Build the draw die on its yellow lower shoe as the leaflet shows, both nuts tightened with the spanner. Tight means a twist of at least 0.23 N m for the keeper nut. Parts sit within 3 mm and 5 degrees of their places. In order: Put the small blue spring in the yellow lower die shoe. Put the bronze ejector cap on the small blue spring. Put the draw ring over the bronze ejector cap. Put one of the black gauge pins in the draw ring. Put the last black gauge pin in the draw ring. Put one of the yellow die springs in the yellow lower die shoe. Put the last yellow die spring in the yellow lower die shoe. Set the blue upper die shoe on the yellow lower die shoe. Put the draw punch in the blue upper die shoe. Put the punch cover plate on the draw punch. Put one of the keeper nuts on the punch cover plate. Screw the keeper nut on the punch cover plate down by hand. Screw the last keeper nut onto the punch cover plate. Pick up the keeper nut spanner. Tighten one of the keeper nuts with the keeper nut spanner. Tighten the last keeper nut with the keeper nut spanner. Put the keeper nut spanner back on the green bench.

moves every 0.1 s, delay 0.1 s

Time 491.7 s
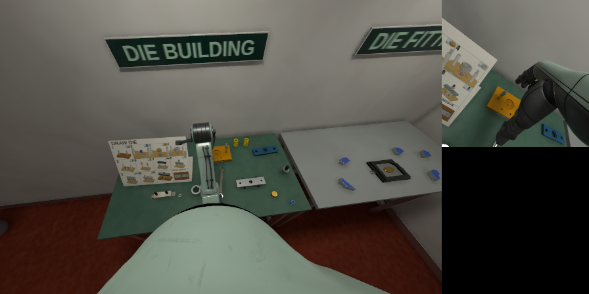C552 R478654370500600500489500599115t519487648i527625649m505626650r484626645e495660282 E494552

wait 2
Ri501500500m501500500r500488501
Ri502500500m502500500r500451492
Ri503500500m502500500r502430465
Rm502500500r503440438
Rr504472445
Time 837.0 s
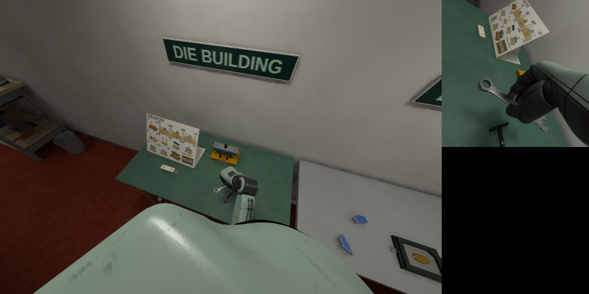C552 R511698337504600508450495586012t520538649i531568650m508570649r487552568e509668229 E547552

B500500532
B500500536
B500500540
B500500544
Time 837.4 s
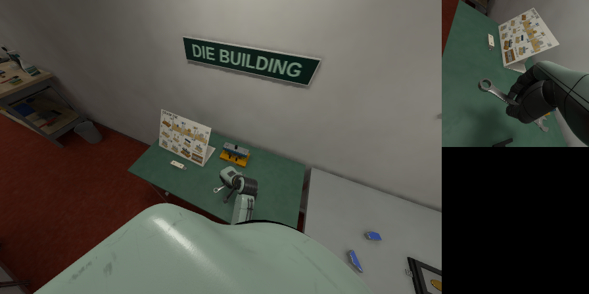C552 R511698337504600508450495586012t520538649i531568650m508570649r487552568e509668229 E547552

Rt502519494m500495498 B500500547
B500500550
B500500553
B500500556
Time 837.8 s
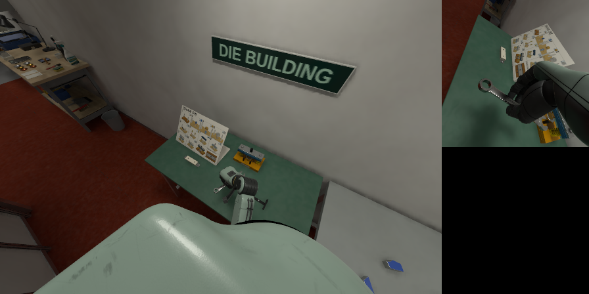C552 R511698337504600508450495586012t520538649i531568650m508571650r487552568e509668229 E547552

R499500500 B500500558
B500500561
B500500563
B500500565
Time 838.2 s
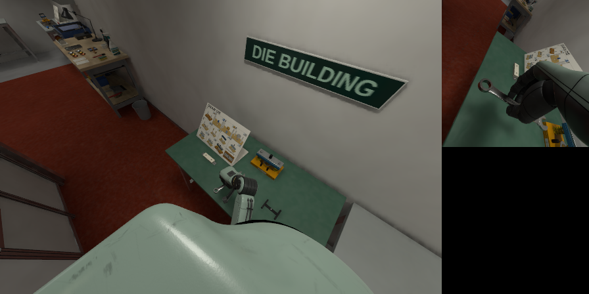C552 R511698337504600508450495586012t520538649i531568650m508571650r487552568e509668229 E547552

R500499499 B500500566
B500500568
B500500569
B500500570
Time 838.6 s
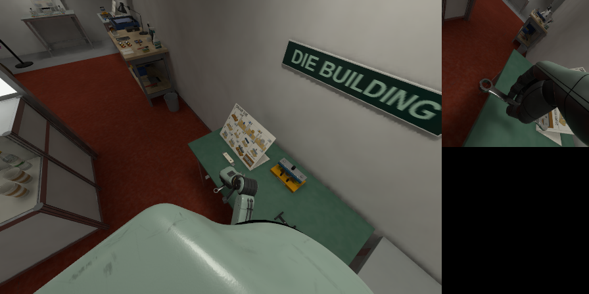C552 R511698337504600508450495586012t520538649i531568650m508571650r487552568e509668229 E547552

B500500570
B500500570
B500500570
B500500569
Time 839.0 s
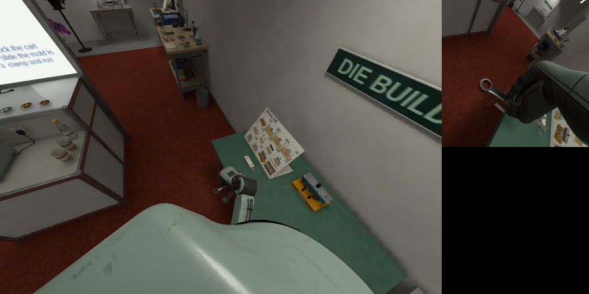C552 R511698337504600508450495586012t520538649i531568650m508571650r487552568e509668229 E547552

B500500569
B500500568
B500500567
B500500565
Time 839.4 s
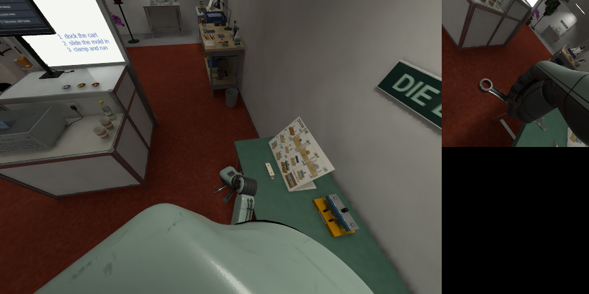C552 R511698337504600508450495586012t520538649i531568650m508571650r487552568e509668229 E547552

B500500564
B500500562
B500500560
B500500557
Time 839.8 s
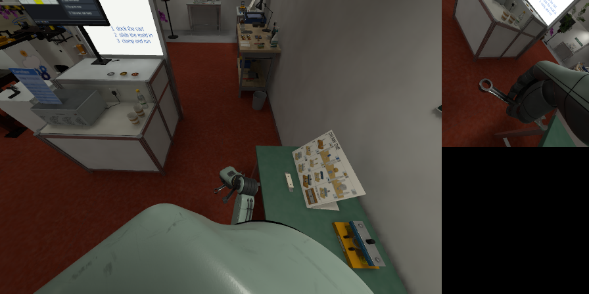C552 R511698337504600508450495586012t520538649i531568650m509571650r487552568e509668229 E547552

B500500554
B500500551
B500500548
B500500545
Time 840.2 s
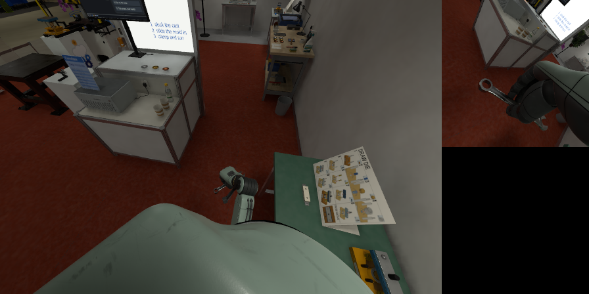C552 R511698337504600508450495586012t520538649i531568650m509571650r487552568e509668229 E547552

B500500542
B500500538
B500500534
B500500530
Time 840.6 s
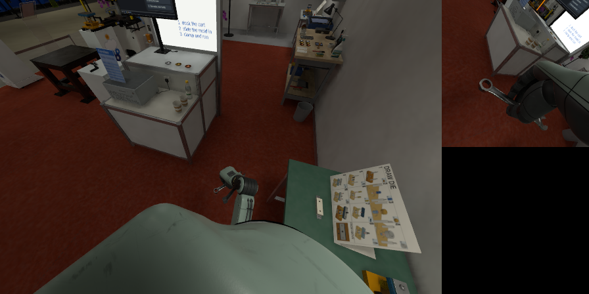C552 R511698337504600508450495586012t520538649i531568650m509571650r487552568e509668229 E547552

R501499500 B500500527
B500500523
B500500518
R501500500 B500500513
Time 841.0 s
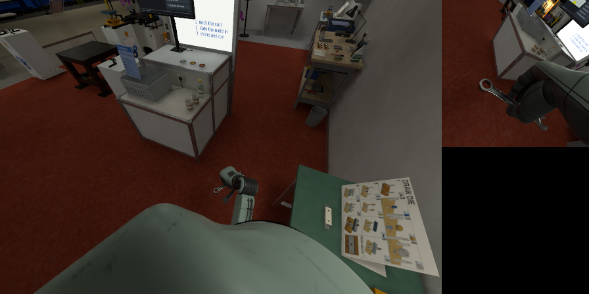C552 R511698337504600508450495586012t520538649i531568650m509571650r487552568e509668229 E547552

B500500509
B500500505
hold
hold
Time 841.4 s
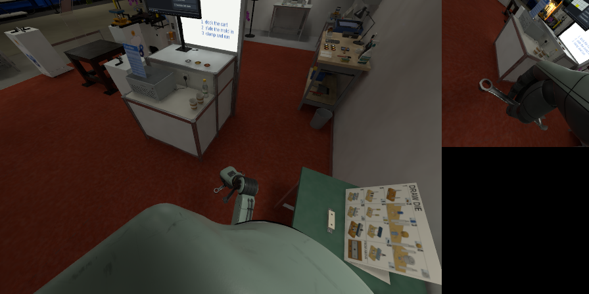C552 R511698337504600508450495586012t520538649i531568650m509571650r487552568e509668229 E547552

hold
E495500
E478500
E452500
E422500
Rt504518494m499494497 E394500
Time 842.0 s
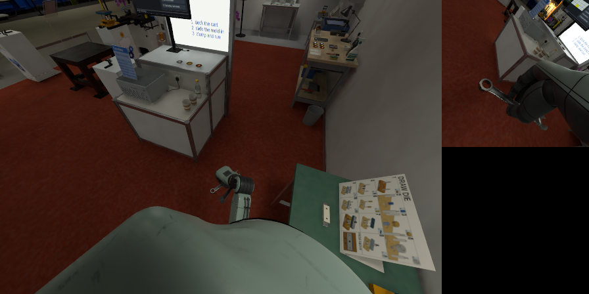C552 R498698338503600509440495580012t520538649i531568650m509571650r487552568e509668230 E540552

E370500
E352500
E340500
E336500
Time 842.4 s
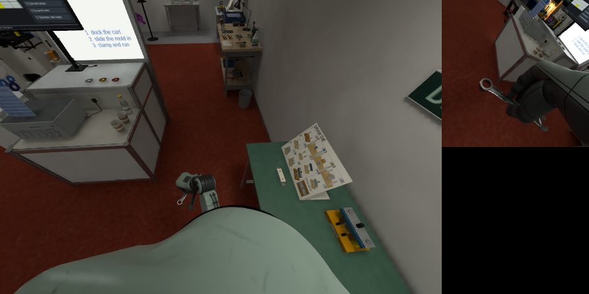C552 R449698323499600509409495542012t520538649i531569650m508571649r487552568e509668233 E512552

E338500
E348500
E364500
E387500
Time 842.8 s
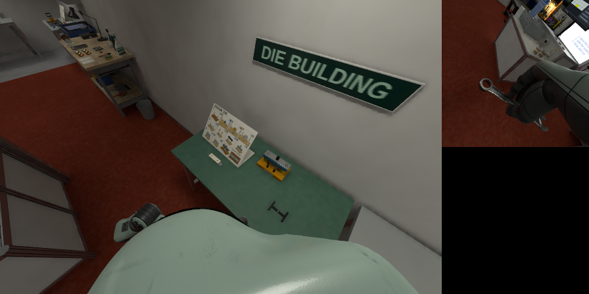C552 R399698257493600505406495465012t520538649i531569650m508571649r487552568e505668237 E466552

E414500
E445500
hold
hold
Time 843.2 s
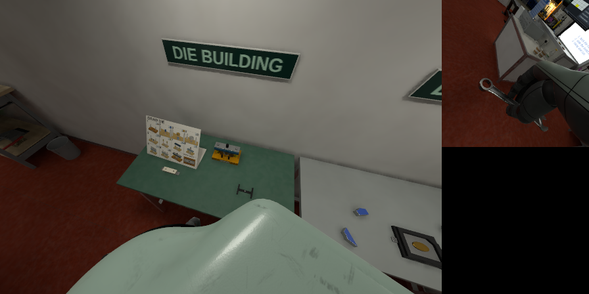C552 R396698218491600502425495434012t520538649i531569650m508571649r487552568e502668237 E446552

hold
hold
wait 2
R500499502
R501495511500502500500
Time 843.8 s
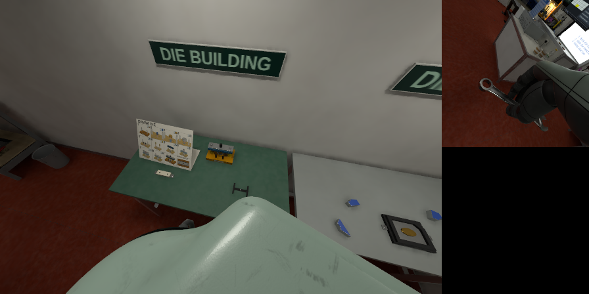C552 R396698216491600502427495432012t520538649i531569650m508571649r487552568e502668237 E444552

R501492522500504500500t502518495i498489496
R503491535500505500500
R504490545500507500500
R506492550501508500500
